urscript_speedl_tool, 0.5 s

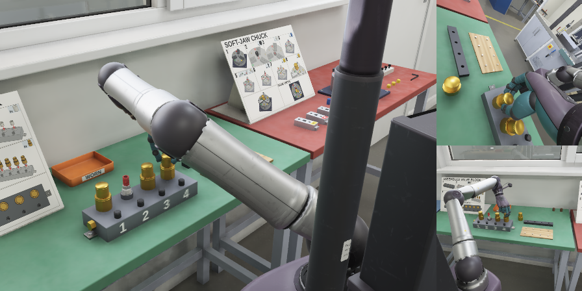R -116 544 1024, 0 100 0, 100 0 -3, 23, tips 15 27 124, 24 64 125, 6 64 125, -10 43 56, -22 42 51. Base. Camera 644, 1 44 90, 100 -2 0

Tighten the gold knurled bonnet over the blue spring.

speedl(in_tool([0.002, 0.001, 0.000, -0.01, 0.00, -1.97]), a=5)
rq_move(171)
set_thumb([0.000, -0.011, 0.001])
set_index([0.000, 0.011, 0.001])
set_middle([0.000, 0.010, 0.001])
set_ring([0.001, -0.002, 0.006])
set_little([0.000, -0.001, 0.003])
set_base([0.000, 0.000, 0.000])
